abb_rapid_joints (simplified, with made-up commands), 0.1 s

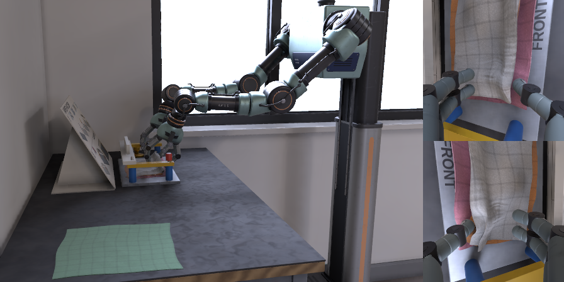R joints 42 -11 49 5 -69 0, 700 -75 59, 34 26 -90, 93 2 36, 48, tips 0 -34 146, 12 32 147, -12 32 146. L joints 39 -10 53 5 -71 3, 696 94 59, 36 -24 -90, -93 -2 -36, 48, tips 0 33 146, 12 -32 147, -12 -32 147. Torso joints 761. Base. Camera 831 1591 426, -21 -96 -19, -98 21 1
T_ROB_R: MoveAbsJ [41.8,-10.6,48.9,5.4,-69.0,0.4], v10, fine, tool0;
T_ROB_R: g_MoveTo 48.3;
T_ROB_R: Set_thumb [0.0,-33.5,145.7];
T_ROB_R: Set_index [11.5,31.9,146.7];
T_ROB_R: Set_middle [-11.5,31.9,146.5];
T_ROB_L: MoveAbsJ [39.3,-9.5,53.5,4.9,-70.5,2.6], v10, fine, tool0;
T_ROB_L: g_MoveTo 48.3;
T_ROB_L: Set_thumb [0.0,33.4,145.5];
T_ROB_L: Set_index [11.5,-32.0,146.6];
T_ROB_L: Set_middle [-11.5,-32.0,146.9];
Set_torso [761.3];
Set_base [0.0,0.0,0.0];

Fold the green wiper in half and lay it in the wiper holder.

T_ROB_R: MoveAbsJ [41.8,-10.7,49.9,5.3,-70.7,0.7], v40, fine, tool0;
T_ROB_R: g_MoveTo 42.9;
T_ROB_R: Set_thumb [0.0,-28.5,144.7];
T_ROB_R: Set_index [11.5,28.9,145.7];
T_ROB_R: Set_middle [-11.5,28.9,145.5];
T_ROB_L: MoveAbsJ [39.1,-9.5,55.0,5.1,-72.4,2.8], v60, fine, tool0;
T_ROB_L: g_MoveTo 43.2;
T_ROB_L: Set_thumb [0.0,29.4,144.5];
T_ROB_L: Set_index [11.5,-29.0,145.6];
T_ROB_L: Set_middle [-11.5,-28.0,145.9];
Set_base [0.0,0.2,0.0];
